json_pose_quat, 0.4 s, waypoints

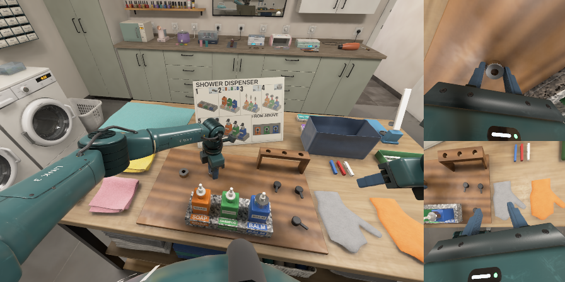R 404 -330 241, 43 6 -90, 16 -99 2, 55. L 549 72 27, 0 -1 -100, -88 -47 1, 40. Base. Camera 112 12 579, 74 11 -66, 14 -99 0
{"right": {"position": [0.404, -0.330, 0.241], "rotation": [0.010, -0.972, -0.083, -0.222], "gripper": 0.055}, "left": {"position": [0.549, 0.072, 0.027], "rotation": [0.005, 0.857, -0.515, 0.000], "gripper": 0.040}, "base": [0.000, 0.000, 0.000]}

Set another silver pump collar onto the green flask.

{"right": {"rotation": [0.010, -0.971, -0.082, -0.223]}, "left": {"position": [0.548, 0.071, 0.032], "rotation": [0.005, 0.862, -0.507, 0.000], "gripper": 0.000}}
